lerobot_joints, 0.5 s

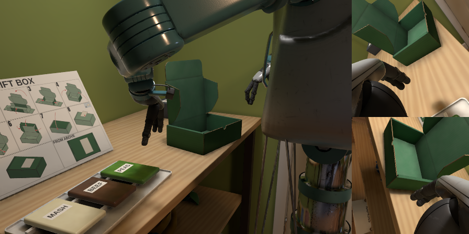R joints -19 92 -10 119 85 -35 -20, 324 -371 942, -12 -12 -99, 68 71 -17, 96, tips 15 -12 123, 22 107 124, 4 107 125. L joints 48 61 -70 112 73 -41 -25, 407 208 919, 9 3 -100, -39 92 -1, 96, tips 16 12 123, 21 -106 124, 4 -106 126. Torso joints 398. Base. Camera -159 844 1181, 59 -77 -24, -80 -61 0
{"right_j1.pos": -18.7, "right_j2.pos": 91.9, "right_j3.pos": -9.7, "right_j4.pos": 119.4, "right_j5.pos": 85.0, "right_j6.pos": -35.4, "right_j7.pos": -19.8, "right_grip.pos": 100, "right_thumb_x.pos": 15.2, "right_thumb_y.pos": -12.0, "right_thumb_z.pos": 122.9, "right_index_x.pos": 21.6, "right_index_y.pos": 106.5, "right_index_z.pos": 123.9, "right_middle_x.pos": 4.1, "right_middle_y.pos": 107.0, "right_middle_z.pos": 124.7, "left_j1.pos": 47.8, "left_j2.pos": 61.5, "left_j3.pos": -70.2, "left_j4.pos": 111.5, "left_j5.pos": 72.7, "left_j6.pos": -40.9, "left_j7.pos": -25.2, "left_grip.pos": 100, "left_thumb_x.pos": 15.5, "left_thumb_y.pos": 11.8, "left_thumb_z.pos": 123.1, "left_index_x.pos": 21.1, "left_index_y.pos": -105.6, "left_index_z.pos": 123.9, "left_middle_x.pos": 4.2, "left_middle_y.pos": -106.2, "left_middle_z.pos": 125.6, "t1.pos": 398.2, "forward.pos": 0.0, "left.pos": 0.0, "turn_left.pos": 0.0}

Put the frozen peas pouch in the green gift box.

{"right_j1.pos": -19.1, "right_j2.pos": 95.6, "right_j3.pos": -11.5, "right_j4.pos": 117.9, "right_j5.pos": 89.9, "right_j6.pos": -31.7, "right_j7.pos": -23.9, "right_grip.pos": 100, "right_thumb_x.pos": 14.8, "right_thumb_y.pos": -11.4, "right_thumb_z.pos": 123.3, "right_index_x.pos": 21.1, "right_index_y.pos": 106.8, "right_index_z.pos": 123.9, "right_middle_x.pos": 4.0, "right_middle_y.pos": 106.6, "right_middle_z.pos": 125.6, "left_j1.pos": 49.8, "left_j2.pos": 61.4, "left_j3.pos": -69.4, "left_j4.pos": 100.9, "left_j5.pos": 90.7, "left_j6.pos": -43.4, "left_j7.pos": -53.2, "left_grip.pos": 99, "left_thumb_x.pos": 15.5, "left_thumb_y.pos": 12.2, "left_thumb_z.pos": 123.3, "left_index_x.pos": 21.2, "left_index_y.pos": -105.6, "left_index_z.pos": 123.9, "left_middle_x.pos": 4.2, "left_middle_y.pos": -106.3, "left_middle_z.pos": 125.6, "t1.pos": 398.1, "forward.pos": 0.0, "left.pos": 0.0, "turn_left.pos": 0.0}
